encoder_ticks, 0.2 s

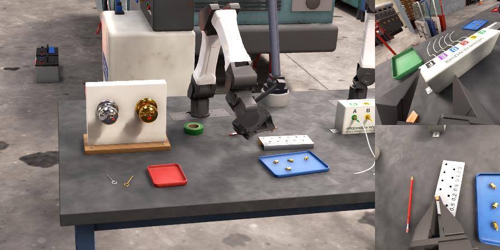R joints 1 21 109 64 55 72, 339 -162 881, -21 57 -80, 96 28 -5, 8. L joints -66 -1 144 56 23 43, 274 364 933, 79 -49 -37, -61 -68 -41, 75. Camera 1931 -910 1603, -88 27 -39, 28 96 3
2063,2283,3287,2778,2676,2863,8,1299,2042,3681,2684,2309,2542,75

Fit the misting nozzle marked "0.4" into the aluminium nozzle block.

2046,2283,3320,2747,2637,2850,0,1299,2042,3681,2684,2309,2542,75
